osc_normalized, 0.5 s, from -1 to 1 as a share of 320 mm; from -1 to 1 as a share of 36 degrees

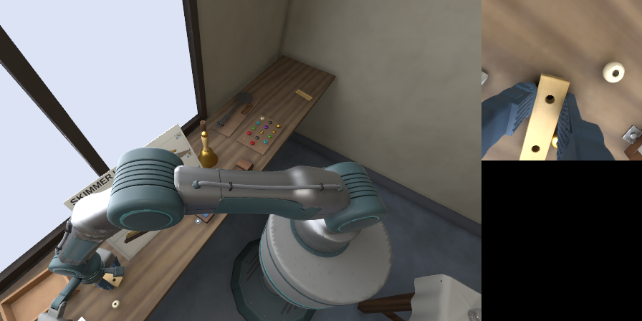R 445 513 20, -5 11 -99, -39 91 12, 29. Base. Camera 85 343 863, 35 -48 -81, -76 -65 5

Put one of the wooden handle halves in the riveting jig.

[-0.050, -0.048, 0.141, -0.001, 0.007, 0.717, 0.54, 0.000, 0.000, 0.000]
